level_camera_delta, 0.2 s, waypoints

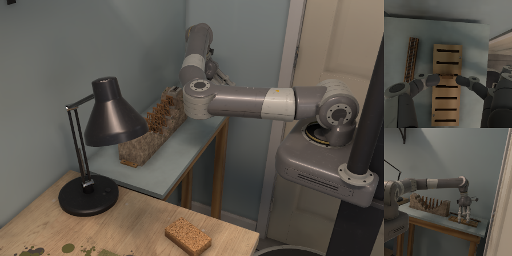R 87 784 1578, 16 95 27, 91 -4 -42, 33, tips 0 -29 158, 30 122 159, 0 27 160, -30 125 156. Base. Camera 1686, 1 52 85, 100 -3 0

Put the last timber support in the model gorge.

R500500500500500500490t500505500i500503497m500495500r500500500 B500500500
